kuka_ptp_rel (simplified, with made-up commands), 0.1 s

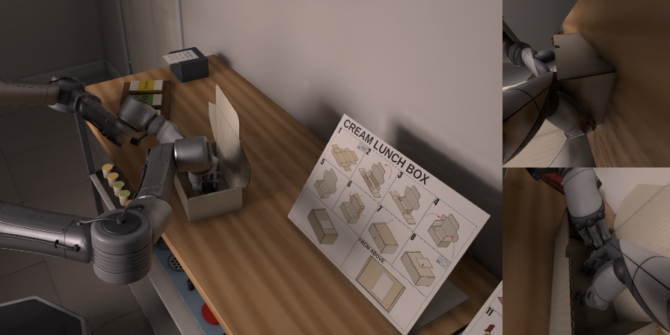R joints 76 50 -77 107 77 -45 13, 654 -49 18, 0 0 -100, 47 88 0, 38, tips 14 23 133, 24 76 135, 6 79 135, -11 82 131. L joints 46 46 -56 116 23 -45 -21, 692 73 36, 83 3 -56, -4 100 1, 24, tips 15 -30 134, 25 -70 135, 6 -70 135, -11 -70 131. Torso joints 579. Base. Camera 418 -1110 920, 26 75 -60, 94 -33 0

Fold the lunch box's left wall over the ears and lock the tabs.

R: GRIP(42.3)
L: PTP_REL {A1 0.12, A2 -0.09, A3 0.04, A4 0.18, A5 0.01, A6 -0.31, A7 0.08}
L: GRIP(27.1)
L: SET_thumb({thumb_x 0.7, thumb_y -1.5, thumb_z 0.1})
L: SET_middle({middle_x 0.0, middle_y 1.5, middle_z -0.3})
